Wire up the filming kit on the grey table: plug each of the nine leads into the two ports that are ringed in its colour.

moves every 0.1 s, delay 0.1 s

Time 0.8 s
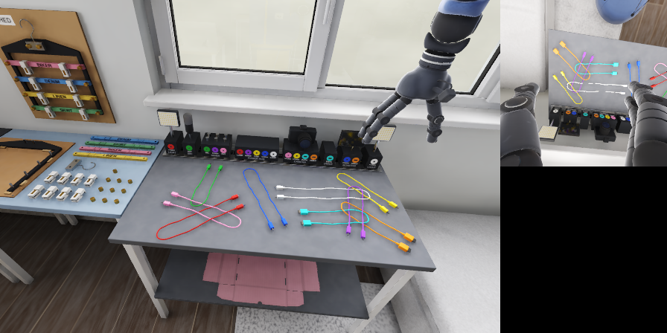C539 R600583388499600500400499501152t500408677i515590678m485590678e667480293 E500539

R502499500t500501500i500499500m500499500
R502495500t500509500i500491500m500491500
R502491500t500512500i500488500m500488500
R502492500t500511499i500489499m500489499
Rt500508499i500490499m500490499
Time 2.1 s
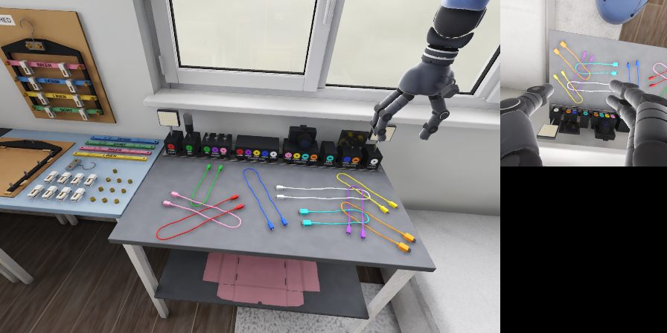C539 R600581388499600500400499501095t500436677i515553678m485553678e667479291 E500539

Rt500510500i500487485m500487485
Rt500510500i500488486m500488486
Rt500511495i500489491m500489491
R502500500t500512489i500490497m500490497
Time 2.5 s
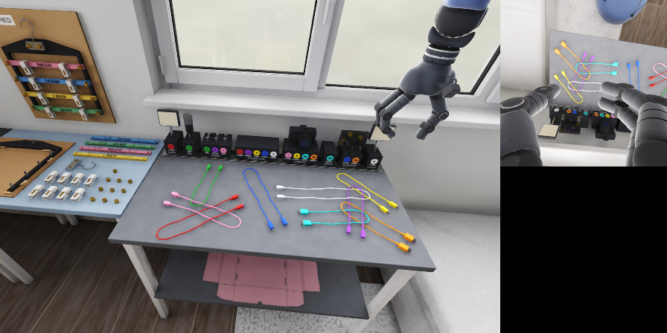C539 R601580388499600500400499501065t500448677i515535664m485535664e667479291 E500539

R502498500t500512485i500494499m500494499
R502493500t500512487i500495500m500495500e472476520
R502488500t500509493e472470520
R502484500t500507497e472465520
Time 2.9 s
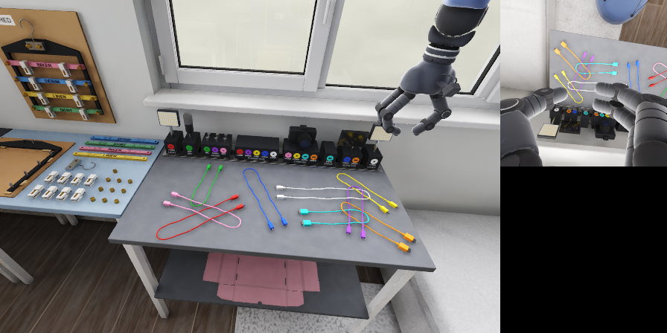C539 R601580388499600500400499501039t500464662i515526660m485526660e667479291 E500539

R502481499t500505500e471462520
R503476500t500501501e471459519
R503473500t500503500e470457519
R503475500e470458520
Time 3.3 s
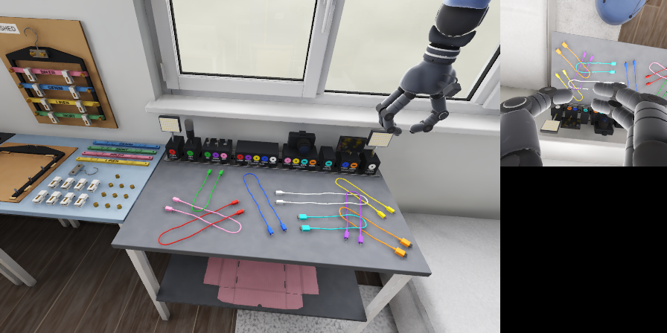C539 R601580388499600500400499501031t500471659i515524660m485524660e667478291 E500539

R502475500e470458520
R502479500e471460521
R502480500e470460521
R503479500e470459521
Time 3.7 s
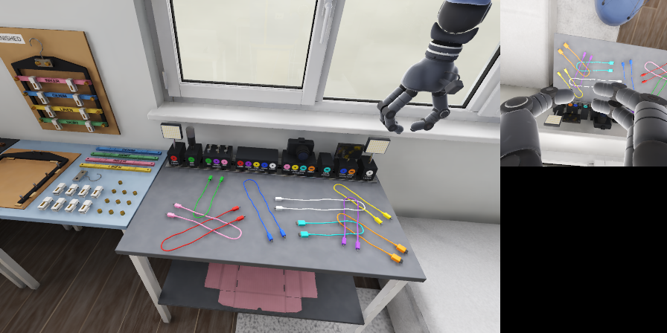C539 R601578388499600500400499501029t500473659i515524660m485524660e667478291 E500539

R503477500e470458521
R503476500e470458521
R503478500e470459521
R502480500e470460522
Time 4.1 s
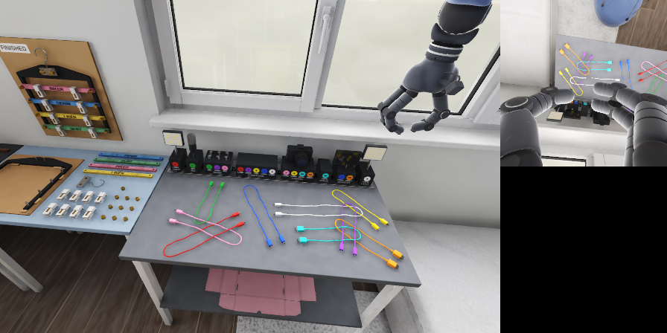C539 R601579388499600500400499501028t500473659i515524660m485524660e668479290 E500539

R502479500e469459522
R503478500e469459522
R503477500e469459521
R503478500e469459522
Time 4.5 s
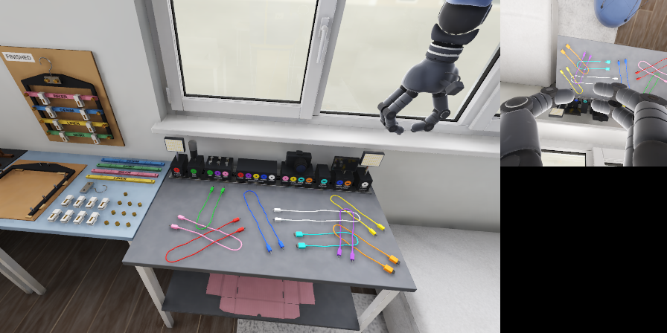C539 R602579388499600500400499501028t500473659i515524660m485524660e668479290 E500539

R503479500e469459522
R503478500e469459522
R503478500e468458522
R503479500e468459523
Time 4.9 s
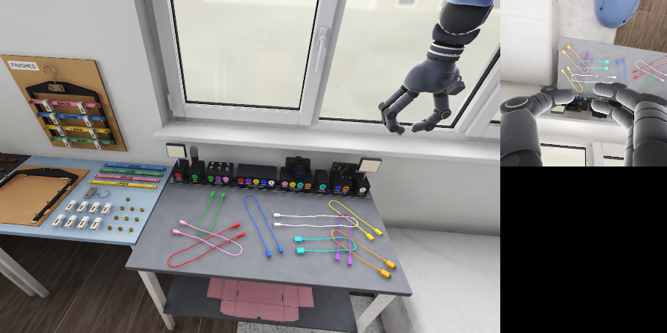C539 R602579388499600500400499501028t500473659i515524660m485524660e669479290 E500539

R503479500e469459523
R503477500e468458523
R503478500e468459523
R503479500e468459523
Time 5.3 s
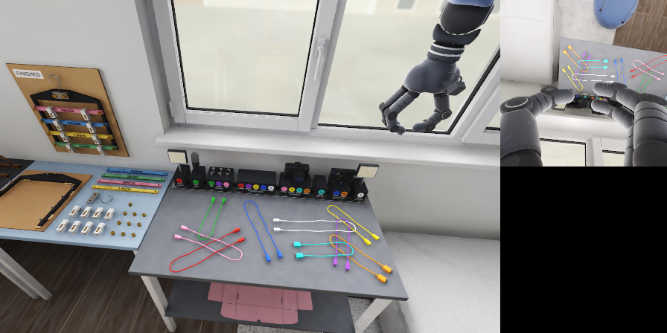C539 R602579388499600500400499501028t500473659i515524660m485524660e669479290 E500539

R503480500e468459523
R503479500e468459524
R503482500e468460525
R503488500e469465526
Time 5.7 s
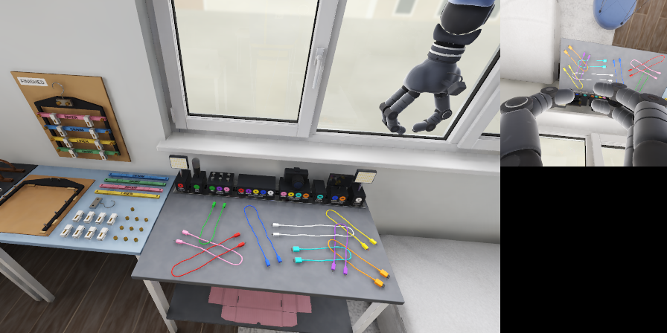C539 R602579388499600500400499501028t500473659i515524660m485524660e670479290 E500539

R503493500e468471525
hold
hold
hold
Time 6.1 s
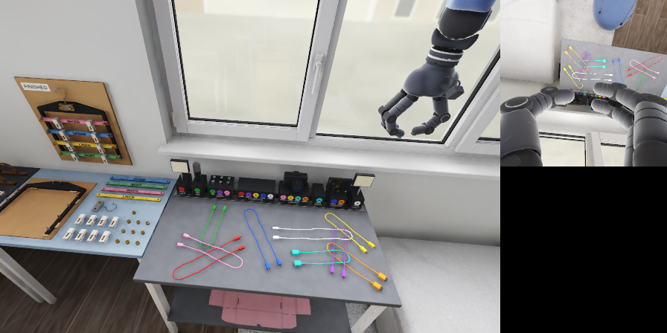C539 R603581387499600500400499501028t500473659i515524660m485524660e670480290 E500539

hold
hold
B501501500
B506507500
B514516500
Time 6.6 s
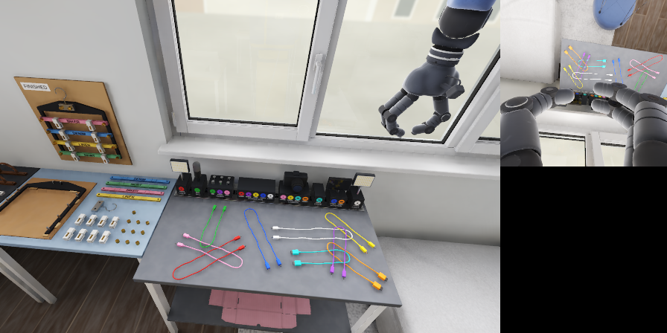C539 R602581388499600500400499501028t500473659i515524660m485524660e670480290 E500539

B523526499
B531535499
B537542499
B541546500
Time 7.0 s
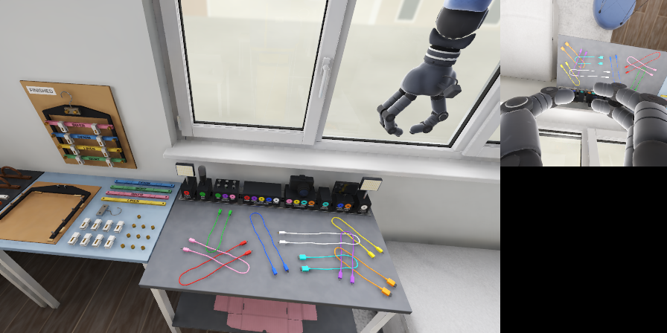C539 R602580390499600501400499501028t500473659i515524660m485524660e669480295 E500539

B545549500
B547551500
B544550500
B542548501
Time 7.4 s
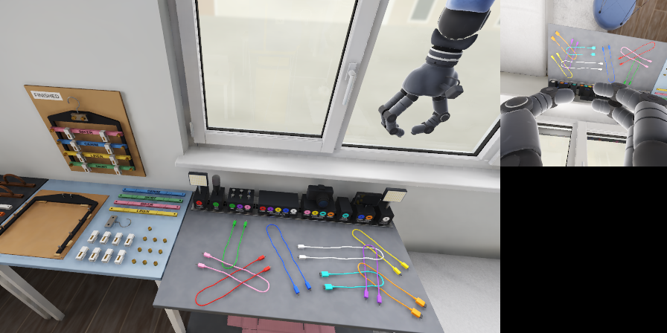C539 R604581389499600500400499501028t500473659i515524660m485524660e671480292 E500539

B539543501
B534536501
B526528501
B517519500
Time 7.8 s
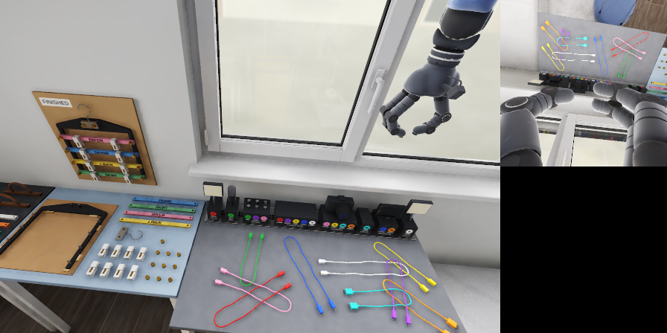C539 R604580388500600500400500501028t500473659i515524660m485524660e673480291 E500539

B509510500
hold
hold
hold
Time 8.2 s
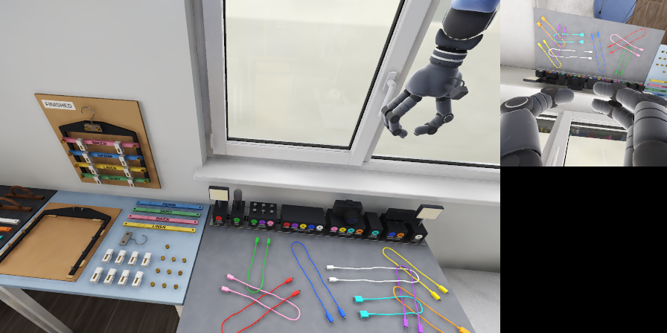C539 R605580388499600500400499501028t500473659i515524660m485524660e673480290 E500539

hold
hold
hold
hold
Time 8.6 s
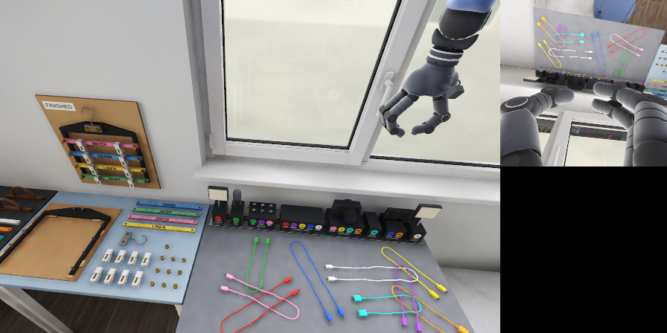C539 R604581389499600500400499501028t500473659i515524660m485524660e671480293 E500539

hold
hold
hold
R501502497 E496502
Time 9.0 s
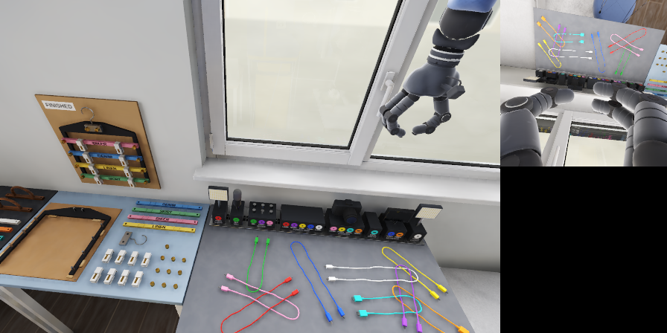C539 R604580389499600500400499501028t500473659i515524660m485524660e672480292 E500539

E478513
E452528
E434539
E437537
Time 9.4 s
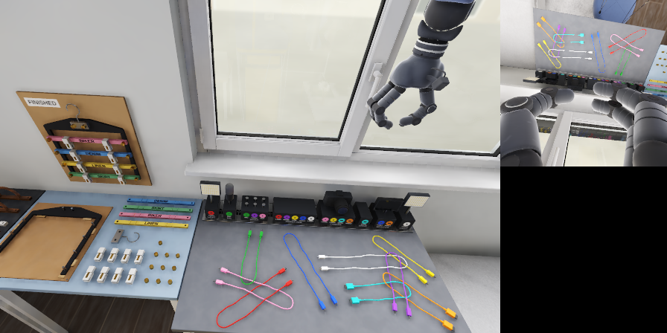C541 R592580395499600500400499494028t500473659i515524660m485524660e667480304 E496541

hold
hold
hold
hold
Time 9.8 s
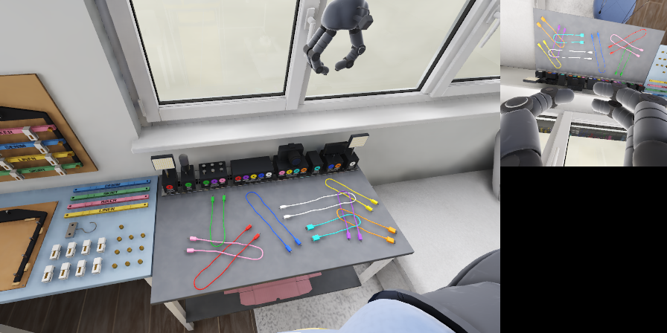C548 R554578413499600500404499473028t500473659i515524660m485524660e647477340 E484549

hold
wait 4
R504499502
R505499502
R507498502501501500500
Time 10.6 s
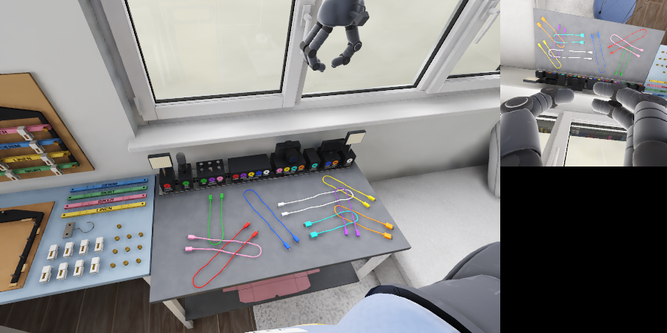C548 R553578414499600500404499472028t500473659i515524660m485524660e646477341 E484549

R508498502
R509498502501501501500
R511498502501502501500e469477506
R512498502501502501500e470475505
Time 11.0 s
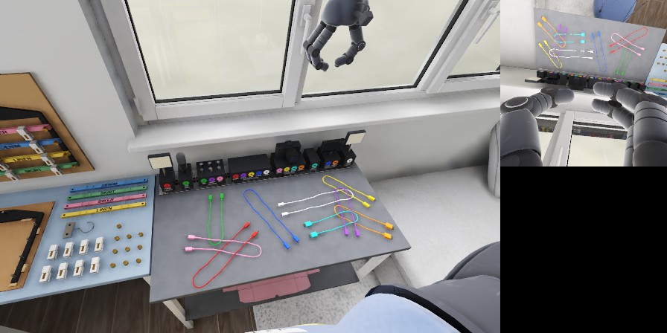C548 R556577414499600501404499473028t500473659i515524660m485524660e648478340 E484549

R513497502501502501500e470475504
R514497502502502501500e472476504
R515497502502503501500e474477503
R516497502502503501500e475477503
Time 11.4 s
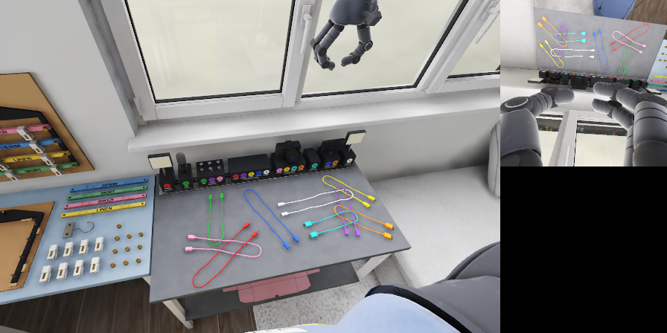C548 R560577414498600503403498476028t500473659i515524660m485524660e651478336 E484549

R518498502502503501500e475477502
R519497503502503501500e476476501
R519497502502503501500e478476500
R520497502502504501500e480476499
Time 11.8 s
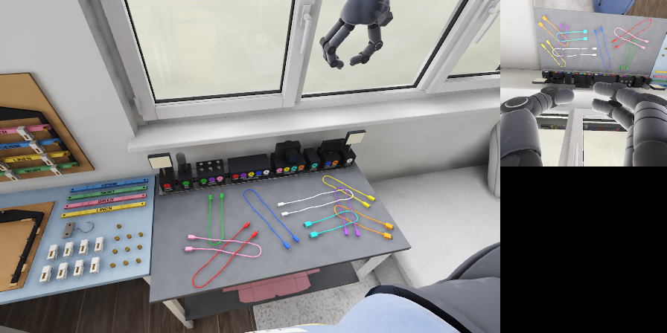C548 R566576415496600505402498480028t500473659i515524660m485524660e656478332 E484549

R521498501502504502500e481477498
R522498501502504502500e482477497
R522499500502504502500e484477497
R522499500502504502500e484477497
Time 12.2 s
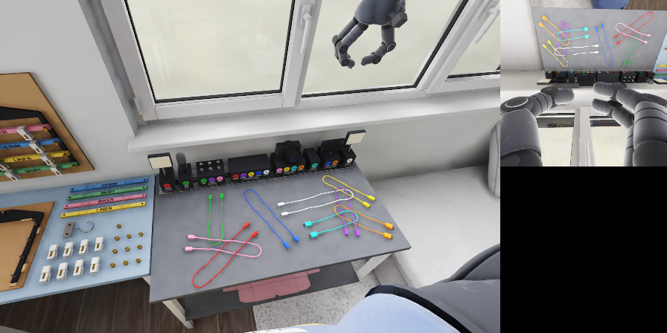C548 R574575415494599509401495486028t500473659i515524660m485524660e662480326 E484549

R522500500503504502500e486478496
R522500500503504502500e487479495
R523500499502504503500e488478494
R523501498502505503500e489479494
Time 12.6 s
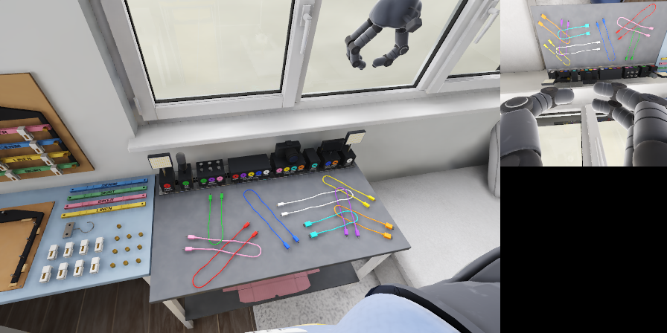C548 R581576414492599512401493490028t500473659i515524660m485524660e669483320 E484549

R523502498503505503500e490480494
R521504498503505503500e491481494
R521504498502504503500e491481494
R520505497502504504500e492482493
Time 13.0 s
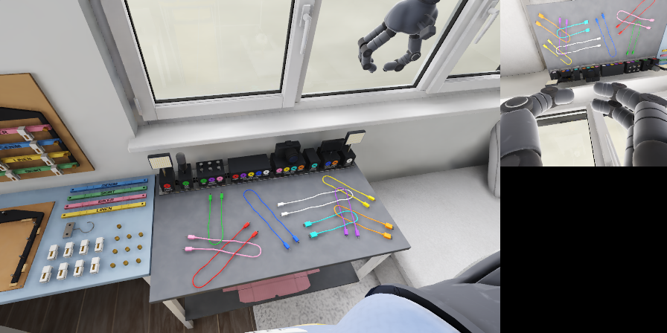C548 R590578413488598516401488497028t500473659i515524660m485524660e676489313 E484549

R519506497502505504500e493482493
R519507496502505504500e495483493
R518507496502505505500e495484493
R516508496502504505500e496485493
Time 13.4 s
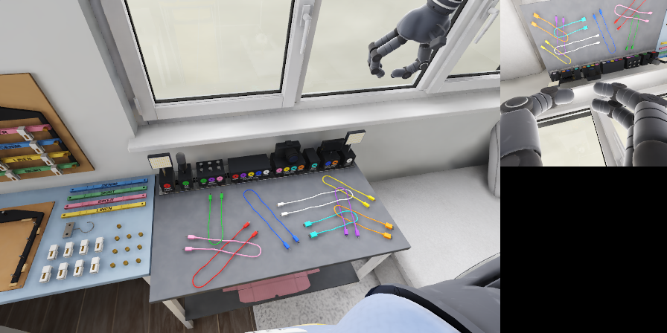C548 R596581411483597520402482503028t500473659i515524660m485524660e683496307 E484549

R515509497503504505500e495485494
R513509497503504505500e495485494
R512510496502505505500e496485494
R511511495502505506500e495485495
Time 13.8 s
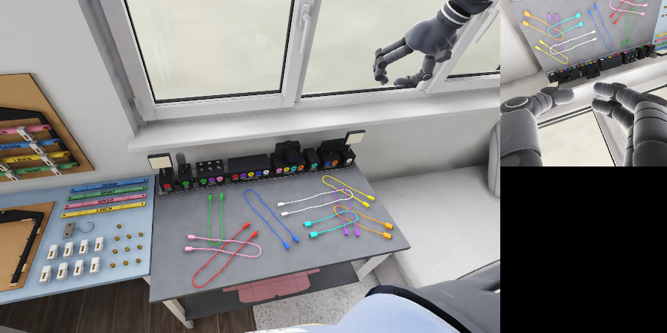C548 R599586410477594524404474507028t500473659i515524660m485524660e690506300 E484549

R510511496502504506500e495482494
R508511496502503506500e494477494
R506512495501503506500e493475496
R502515494501503506500e493477498
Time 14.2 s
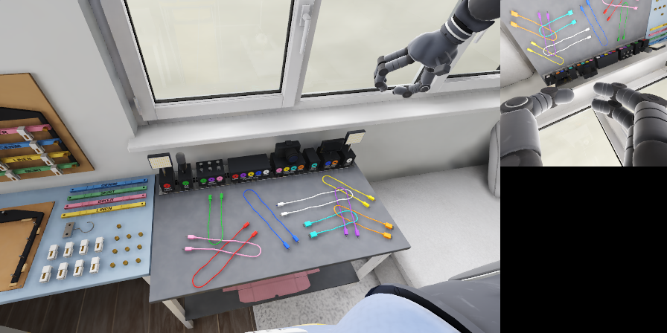C548 R600590409471592526406467511028t500473659i515524660m485524660e695514295 E484549

R502526491499504506500e495484501
R502535489497504506500e497493505
R501541487496503506500e499506509
R496544486495503507500e502525513
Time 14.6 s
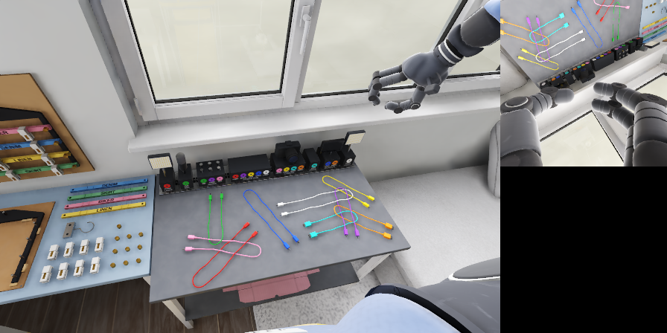C548 R598602406463589526411458516028t500473659i515524660m485524660e697519292 E484549

R492545487495503507500e503546518
R477530499499501510500e503568525
R466513511503500513500e499582532
R471525505498501511500e498586535
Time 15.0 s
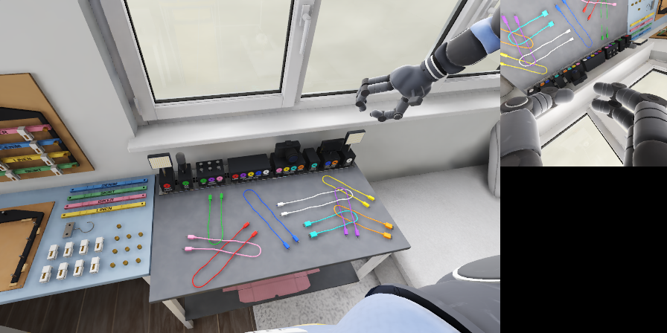C548 R590609408453584529417447517028t500474659i515524660m485524660e699529292 E484549

R474532501495502509500
R474545495492502508500e492591538
R472544495492502507500e489588537
R467539497493501507500e484585540
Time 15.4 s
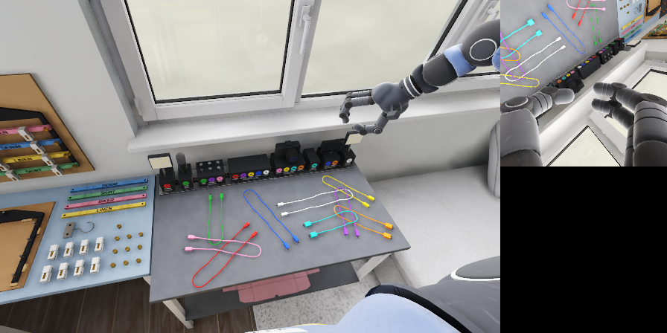C548 R581623408446581523422442524028t500474659i515524660m485524660e699544298 E484549

R461537496492500507500e479583544
R457535496492499506500e475573546
R457534495493499505500e472563546
R455532494493498504500e469557547
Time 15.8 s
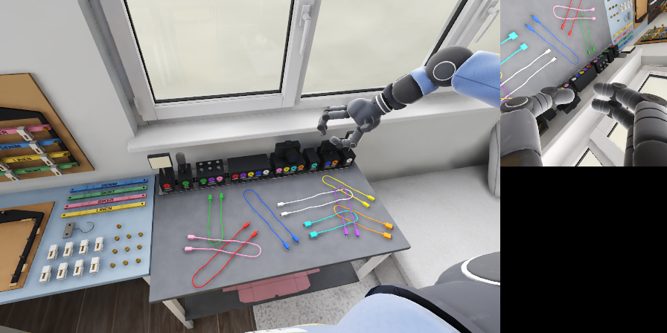C548 R565636407439578516428438530028t500474659i515524660m485524660e695565307 E484549

R453531492493498504500e465551550
R452528492493497503500e462547551
R451527491493497503500e459543552
R450525490494496502500e456538554
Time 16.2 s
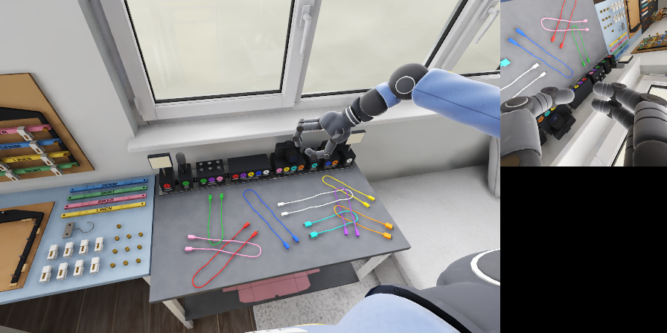C548 R545647404435576506430437533028t500474659i515524660m485524660e688580319 E484549

R450523488495495501500e453532555
R451521487495495500500e451528555
R451520486495495500500e448525555
R452519486495495499500e446522555
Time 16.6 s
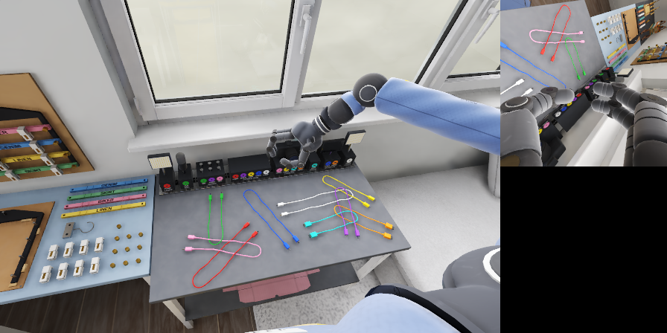C548 R523656399434575496428439533028t500474659i515524660m485524660e677589332 E484549

R454517485496495499500e443517555
R455517484497494498500e441514555
R458515484497494497500e439511554
R460515484497494497500e436507554
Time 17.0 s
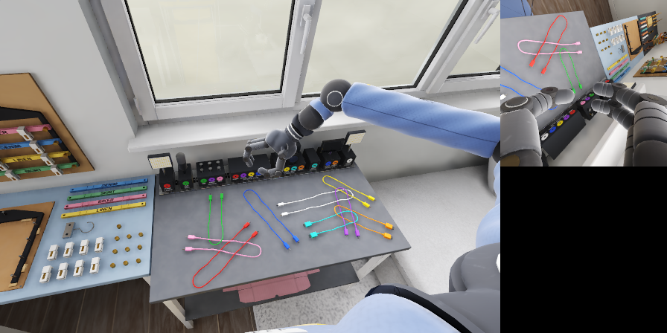C548 R504662392437576487424442530028t500474659i515524660m485524660e664594346 E484549

R461514484498494496500e435502553
R464513483499494496500e434499551
R467512483499494495500e432497550
R470512485500494495500e430495548
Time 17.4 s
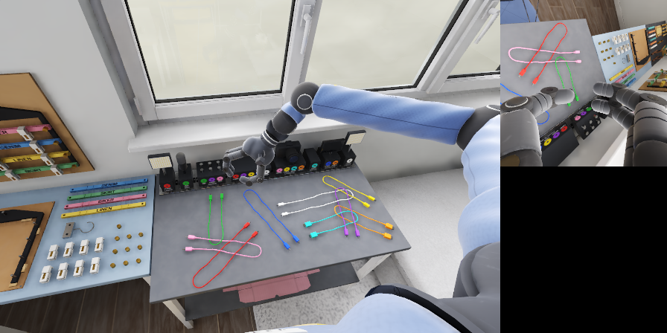C548 R488667385442579480419447524028t500474659i515524660m485524660e650594359 E484549

R472512485500494495500e429492546
R475512486501494495500e429489544
R478512488501495494500e428487542
R481512489502495494500e427485540
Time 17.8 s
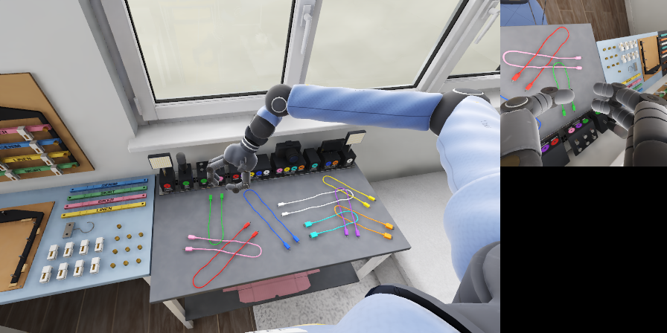C548 R478671380449583476414452518028t500474659i515524660m485524660e636590370 E484549

R483511490502495494500e427483537
R486511491502495493500e427482535
R488510493503496493500e425481533
R490510494503496493500e427481530
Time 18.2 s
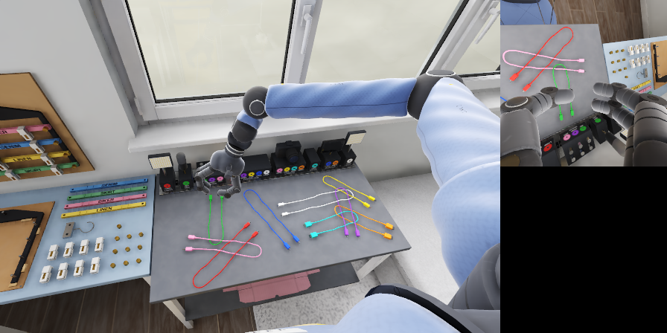C548 R469676375460588476408461509028t500474659i515524660m485524660e622583379 E484549

R492509495503496494500e428479527
R494509497503496494500e426476526
R496508499504496494500e426476524
R497508500504497493500e428479521
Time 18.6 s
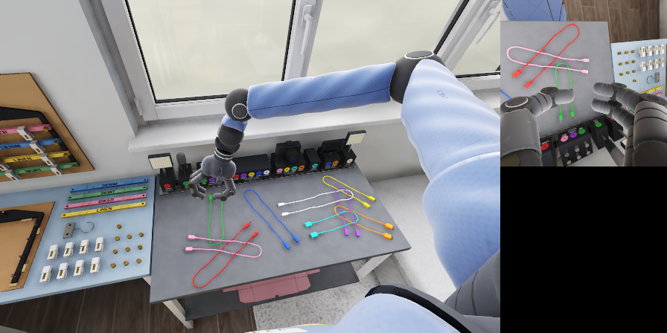C548 R466680373470593478405469503028t500474659i515524660m485524660e610575385 E484549

R499507501504497494500e427478519
R500507503504497494500e428477517
R501507504504497494500e429478515
R501505505505498494500e431478513
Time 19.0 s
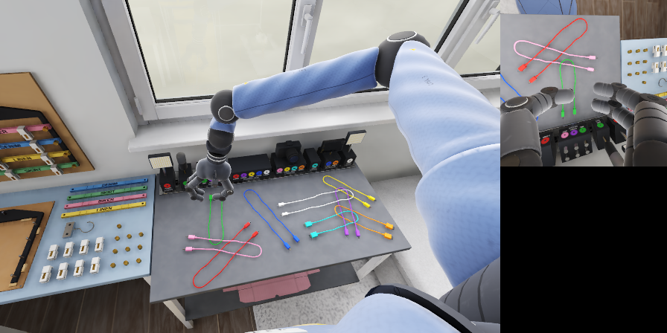C548 R465682374479596482402478497028t500474659i515524660m485524660e599567389 E484549

R502505505505498495500e430479512
R503505506504498495500e432481510
R504504507504498495500e434481508
R504502507504498495500
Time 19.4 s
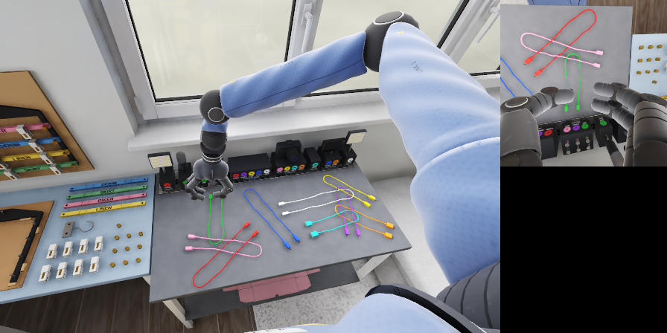C548 R466683376487598488401486493028t500474659i515524660m485524660e590558392 E484549

R504503507504498496500e436482506
R505504507504498496500e437484505
R505502508503499496500e438484504
R505501507503499496500e438484503
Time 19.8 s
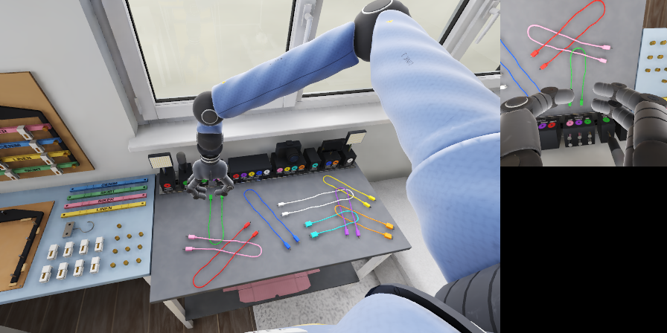C548 R467684378492599493401491490028t500474659i515524660m485524660e583552393 E484549

R504502507503499497500e439487502
R504501506503499497500e443488502
R505501506502499498500e445490501
R504501506502499498500e446491501
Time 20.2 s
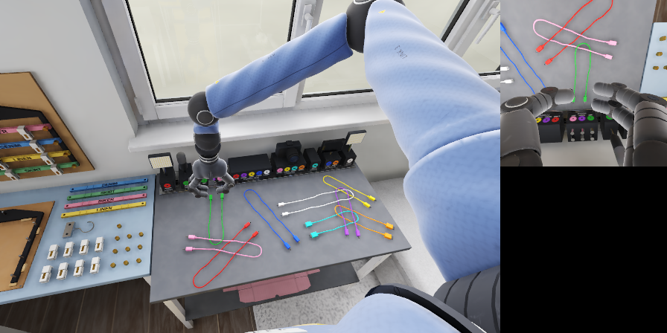C548 R468684381497600497401496489028t500474659i515524660m485524660e578547393 E484549

R504501505502500498500e445495500
R503501504e447494500
R503502503501499499500
hold
